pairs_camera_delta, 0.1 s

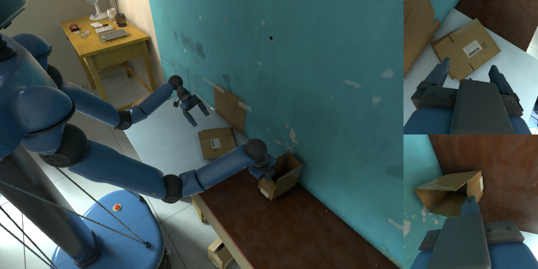R 263 171 968, 37 54 76, -75 65 -10, 1. L -6 -82 1256, 57 80 21, -60 57 -56, 94. Camera 925, -7 -74 -67

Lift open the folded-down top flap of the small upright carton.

R: position x=+0 y=+0 z=+1 rotation rx=+0.5 ry=+0.3 rz=-0.3 grip=+25 | L: position x=+0 y=+0 z=+0 rotation rx=+0.0 ry=+0.0 rz=+0.1
